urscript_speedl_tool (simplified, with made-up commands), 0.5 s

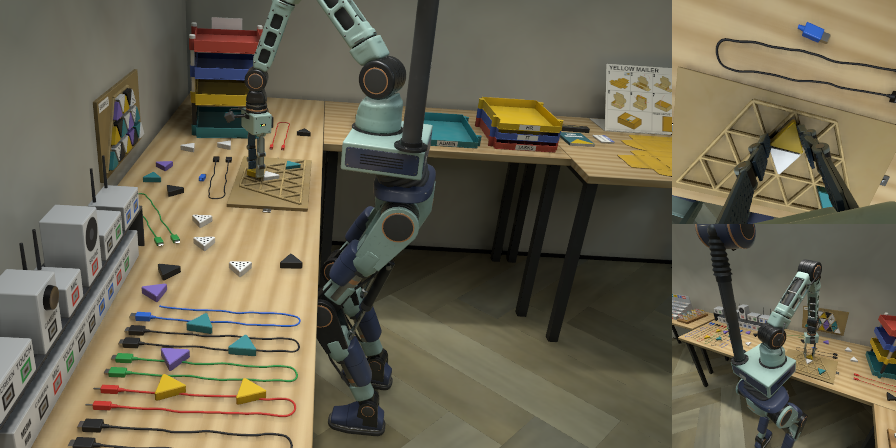R -202 735 1927, 1 100 0, -51 0 86, 47. Base. Camera 788, 3 43 90, 100 -7 0

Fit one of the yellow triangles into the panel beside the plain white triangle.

speedl(in_tool([0.001, 0.002, 0.019, 0.00, 0.02, 0.00]), a=5)
rq_move(150)
set_base([0.000, 0.000, 0.000])
